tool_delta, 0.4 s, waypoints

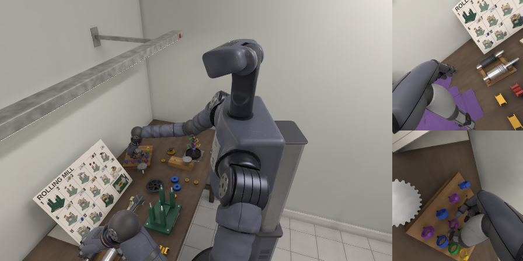R -351 933 1119, 34 87 36, -92 38 -4, 16, tips 15 25 125, 15 69 125, 6 44 74, -10 40 66, -21 39 60. L -266 692 382, 0 100 0, 96 0 -30, 96, tips 15 12 123, 21 -106 124, 4 -106 125, -13 -107 122, -28 -104 102. Base. Camera 981, 0 55 84, 100 -1 0

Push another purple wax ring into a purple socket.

R500500502500500500493t500506500i500496500m500500499r500500499l500500500 L500500500 B500500500
